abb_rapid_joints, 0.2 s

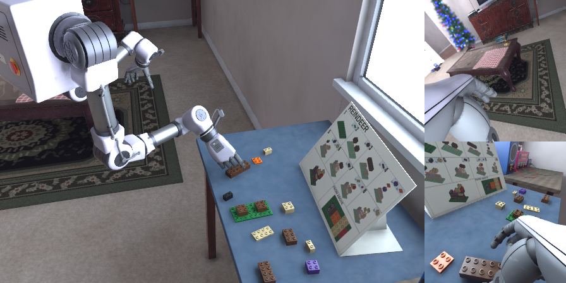R joints -2 -5 88 -47 -76 126, 437 -355 789, 47 -10 -88, -31 -95 -6, 38, tips 15 9 125, 24 81 126, 5 44 74, -11 40 66, -27 37 59. L joints 18 -1 96 140 104 -98, 520 273 865, 13 1 -99, 4 -100 0, 96, tips 15 12 123, 26 -105 124, 5 -106 125, -16 -106 122, -40 -102 103. Torso joints 493. Base. Camera -391 -1037 1664, 58 56 -59, 68 -73 -2
T_ROB_R: MoveAbsJ [-2.4,-5.5,88.0,-47.4,-75.9,125.8], vmax, fine, tool0;
T_ROB_R: g_MoveTo 37.7;
T_ROB_R: Set_thumb [15.5,9.4,124.5];
T_ROB_R: Set_index [23.5,80.7,125.6];
T_ROB_R: Set_middle [5.0,43.6,74.1];
T_ROB_R: Set_ring [-11.3,40.0,65.6];
T_ROB_R: Set_little [-27.0,37.5,59.1];
T_ROB_L: MoveAbsJ [17.8,-1.2,95.6,140.1,104.2,-98.2], vmax, fine, tool0;
T_ROB_L: g_MoveTo 96.0;
T_ROB_L: Set_thumb [15.0,12.0,123.1];
T_ROB_L: Set_index [25.9,-105.4,124.4];
T_ROB_L: Set_middle [5.0,-106.2,125.3];
T_ROB_L: Set_ring [-16.1,-106.4,121.7];
T_ROB_L: Set_little [-39.7,-102.1,103.2];
Set_torso [493.1];
Set_base [0.0,0.0,0.0];

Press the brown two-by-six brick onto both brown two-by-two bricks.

T_ROB_R: MoveAbsJ [-1.3,-4.8,83.6,-47.5,-74.1,128.7], vmax, fine, tool0;
T_ROB_R: g_MoveTo 33.6;
T_ROB_R: Set_thumb [15.4,11.5,124.5];
T_ROB_R: Set_index [23.6,75.7,125.6];
T_ROB_R: Set_middle [5.0,43.4,74.1];
T_ROB_R: Set_ring [-11.6,40.1,65.0];
T_ROB_R: Set_little [-27.5,38.2,58.9];
Set_base [-0.1,-0.2,0.0];
